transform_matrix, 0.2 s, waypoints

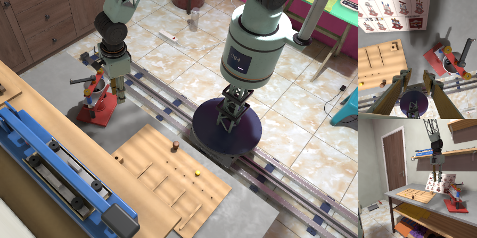R 744 -217 248, 1 -1 -100, -35 -93 1, 44. Camera 1284 482 1262, -49 -34 -80, -65 76 7
matrix: 0.935 -0.355 0.005 0.744 -0.355 -0.935 -0.015 -0.217 0.010 0.012 -1.000 0.248; gripper: 0.044

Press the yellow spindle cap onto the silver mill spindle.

matrix: 0.959 -0.283 0.002 0.737 -0.283 -0.959 0.005 -0.156 0.000 -0.005 -1.000 0.228
